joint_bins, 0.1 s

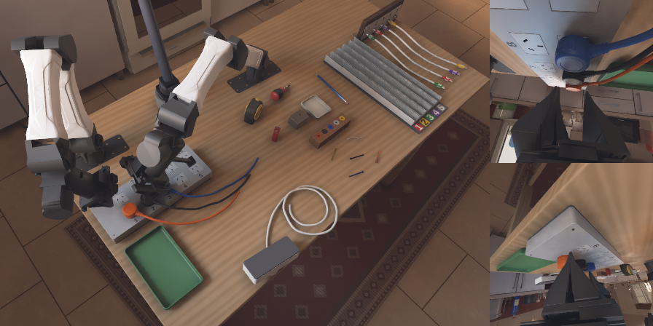R joints -28 -15 134 63 55 -94, 260 -338 855, 25 51 -82, -90 43 -1, 0. L joints 62 50 50 40 68 -26, 296 -249 878, -5 -69 -72, 99 -10 2, 50. Camera 783 -365 1761, -40 37 -84, 60 80 6

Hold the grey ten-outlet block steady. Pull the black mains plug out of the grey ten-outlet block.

128 128 129 127 128 128 0 128 128 128 128 128 128 168
